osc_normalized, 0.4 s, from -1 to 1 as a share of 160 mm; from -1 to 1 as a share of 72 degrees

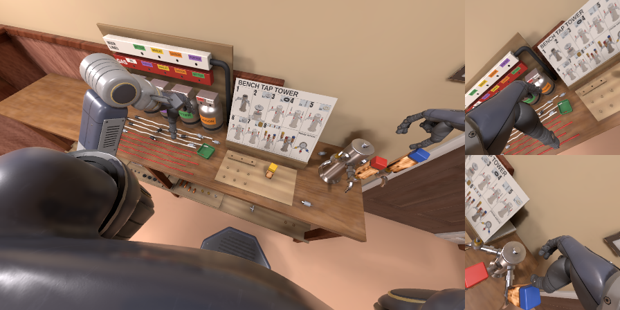R 571 -398 1118, 0 0 -100, 93 37 0, 45, tips 19 19 124, 23 79 126, 7 78 125, -10 40 66, -22 39 60. L 383 295 1131, 0 0 -100, -100 0 0, 96, tips 15 12 123, 21 -106 124, 4 -106 125, -13 -107 122, -28 -104 102. Base. Camera 99 24 1501, 50 18 -85, 33 -94 0

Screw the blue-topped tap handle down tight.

[-0.125, -0.131, -0.004, 0.000, 0.000, 0.000, 0.01, -0.024, -0.018, 0.002, 0.000, 0.000, 0.000, 0.000, 0.000, 0.000, 0.000, 0.000, 0.000, 0.000, 0.000, 0.000, -0.003, -0.004, 0.002, 0.000, 0.000, 0.000, -1.00, 0.000, 0.000, 0.000, 0.000, 0.000, 0.000, 0.000, 0.000, 0.000, 0.000, 0.000, 0.000, 0.000, 0.000, 0.000, 0.000, 0.000, 0.000]
